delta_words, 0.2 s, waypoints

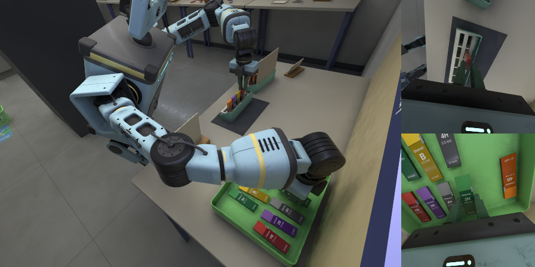R 211 545 240, 2 100 3, 69 -4 72, 28. L 131 474 721, 0 100 -2, 81 -1 -59, 13. Base. Camera 582, -10 72 69, 99 13 0

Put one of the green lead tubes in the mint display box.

R right 2 up 38 away 12 tipaway 7 cw 5 tipright 5 close 6 L right 10 up 19 near 25 tipnear 7 ccw 8 tipleft 3 B500500500
